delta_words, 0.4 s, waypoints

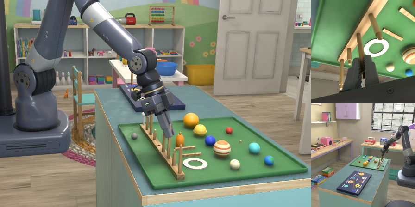R 54 419 1103, 39 90 -20, 46 0 89, 9. Base. Camera 523, 1 29 96, 100 -3 0

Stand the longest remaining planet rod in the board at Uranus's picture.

R up 15 tipaway 0 close 9 B500500500
